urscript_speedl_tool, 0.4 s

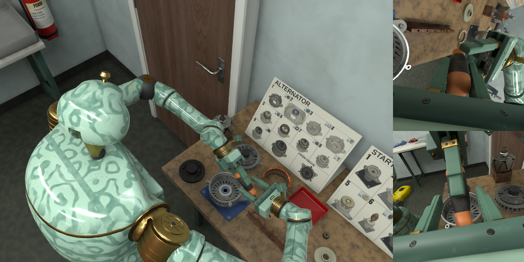R 150 1072 571, -67 24 71, 73 -2 69, 54. L 139 1072 586, 55 57 -61, 38 -82 -43, 29. Base. Camera 1283, -2 80 60, 100 3 0

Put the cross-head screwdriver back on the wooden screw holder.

speedl(in_tool([-0.003, -0.001, 0.014, 0.00, 0.00, 0.00]), a=5) # right
rq_move(128) # right
speedl(in_tool([0.000, 0.000, 0.000, 0.00, 0.00, 0.00]), a=5) # left
rq_move(255) # left
set_base([0.000, 0.000, 0.000])
